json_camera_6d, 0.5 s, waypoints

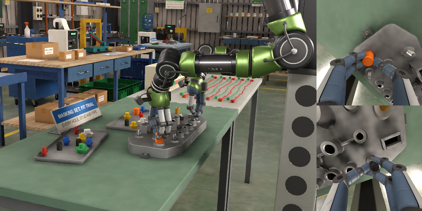R 148 35 1549, 1 97 26, 59 -22 78, 0, tips 0 -4 140, 12 16 148, -12 -6 139. L 2 89 1257, 1 99 17, -48 -14 86, 14, tips 0 15 143, 12 -15 146, -12 -17 146. Base. Camera 430, 3 -98 -22
{"right": {"position": [0.148, 0.035, 1.549], "rotation": [-0.808, -0.142, 0.572, 0.589, -0.217, 0.779], "gripper": 0.000, "thumb": [0.000, -0.004, 0.140], "index": [0.012, 0.016, 0.148], "middle": [-0.012, -0.006, 0.139]}, "left": {"position": [0.002, 0.089, 1.257], "rotation": [-0.876, 0.092, -0.474, -0.483, -0.143, 0.864], "gripper": 0.014, "thumb": [0.000, 0.015, 0.143], "index": [0.012, -0.015, 0.146], "middle": [-0.012, -0.017, 0.146]}, "base": [0.000, 0.000, 0.000]}

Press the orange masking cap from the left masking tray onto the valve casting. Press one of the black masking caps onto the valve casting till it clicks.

{"right": {"position": [0.150, 0.011, 1.548], "rotation": [-0.808, -0.144, 0.572, 0.590, -0.220, 0.777], "gripper": 0.000, "thumb": [0.000, -0.004, 0.141], "index": [0.012, 0.004, 0.143], "middle": [-0.012, 0.003, 0.143]}, "left": {"position": [0.002, 0.086, 1.257], "rotation": [-0.875, 0.089, -0.475, -0.484, -0.143, 0.864], "gripper": 0.000, "thumb": [0.000, -0.016, 0.125], "index": [0.012, 0.011, 0.133], "middle": [-0.012, 0.011, 0.133]}, "base": [0.000, 0.000, 0.000]}
